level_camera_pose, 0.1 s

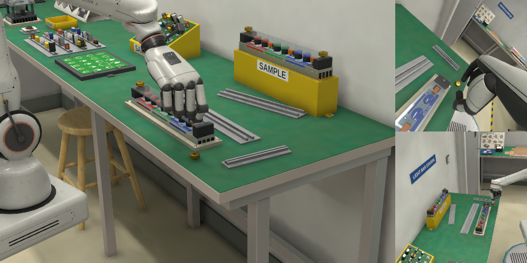R -49 608 1480, 1 100 -2, 64 -2 -77, 18, tips 24 39 155, 24 94 156, 9 62 106, -14 57 93, -30 56 85. Base. Camera 688, -1 39 92, 100 3 0
R488652620501600498564498423018t500500500i500500500m500500500r500500500l500500500 B500500500

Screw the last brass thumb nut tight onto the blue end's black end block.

R491654611503600497575496434017t500500499
